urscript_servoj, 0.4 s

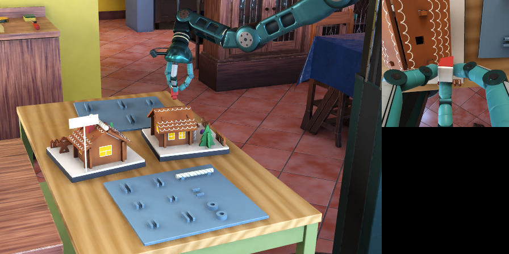R joints 46 52 52 46 -111 87, 510 -320 189, 5 6 -100, -47 -88 -8, 18, tips 0 -18 152, 17 10 152, -12 7 150. Torso joints 716. Base. Camera 920 1560 783, -22 -91 -36, -97 23 2
servoj([0.8013, 0.9017, 0.9062, 0.8080, -1.9383, 1.5133])
rq_move(224)
set_thumb([0.000, -0.018, 0.152])
set_index([0.017, 0.010, 0.152])
set_middle([-0.012, 0.007, 0.150])
set_torso([0.716])
set_base([0.000, 0.000, 0.0000])

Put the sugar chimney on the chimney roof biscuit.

servoj([0.7147, 0.9438, 0.7935, 0.7996, -1.8872, 1.4895])
rq_move(251)
set_thumb([0.000, -0.015, 0.151])
set_index([0.011, 0.006, 0.150])
set_base([0.000, 0.000, -0.0001])
